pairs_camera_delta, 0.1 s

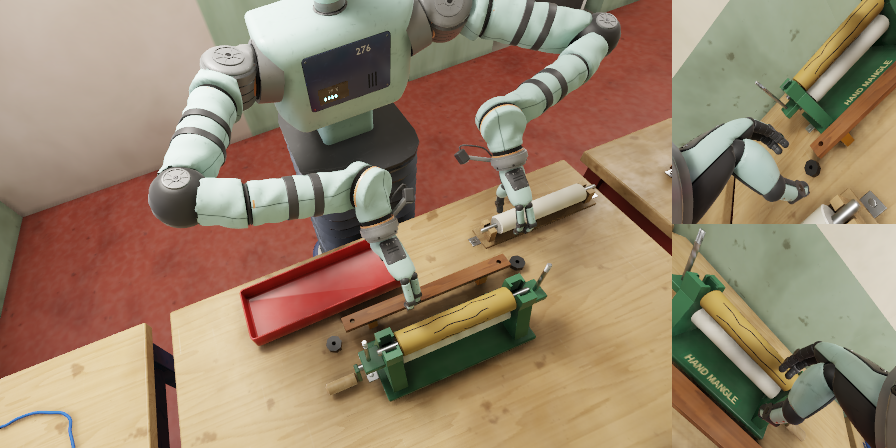R 124 117 684, 18 68 71, 32 64 -70, 47, tips 13 9 104, 18 70 105, 3 69 105. L 358 -10 777, 16 63 76, -33 -69 65, 49, tips 12 -9 104, 18 -71 105, 3 -71 105. Base. Camera 796, -15 -59 -80

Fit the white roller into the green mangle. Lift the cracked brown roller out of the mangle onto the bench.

R: position x=+30 y=+1 z=-21 rotation rx=-6.3 ry=+2.6 rz=-0.8 grip=+3 thumb thumb_x=+0 thumb_y=-1 thumb_z=+0 index index_x=+0 index_y=+1 index_z=+0 middle middle_x=+0 middle_y=+1 middle_z=+0 | L: position x=+38 y=-27 z=+16 rotation rx=-1.1 ry=+0.7 rz=-0.3 grip=+2 thumb thumb_x=+0 thumb_y=+1 thumb_z=+0 index index_x=+0 index_y=+0 index_z=+1 middle middle_x=+0 middle_y=+0 middle_z=+1 | base forward=+0 left=+0 turn_left=+0.0
